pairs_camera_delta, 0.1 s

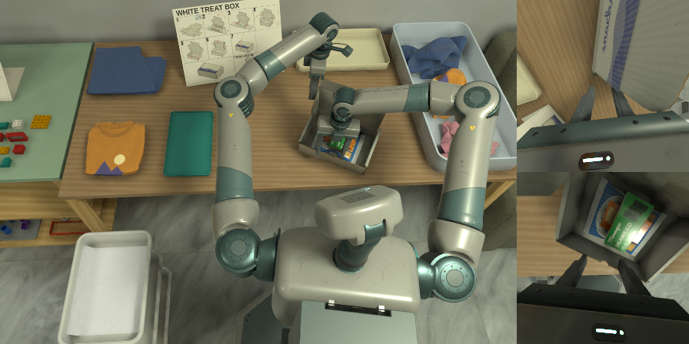R 251 -69 1383, -2 52 85, 99 11 -5, 75. L 188 -280 1374, -1 54 84, -13 84 -53, 39. Base. Camera 1981, 1 -53 -85

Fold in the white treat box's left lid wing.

R: position x=-1 y=+5 z=+5 rotation rx=-0.7 ry=+0.2 rz=-0.6 grip=+1 | L: position x=+2 y=+0 z=+2 rotation rx=+0.3 ry=-0.6 rz=-0.2 grip=-29 | base forward=+0 left=+0 turn_left=+0.0
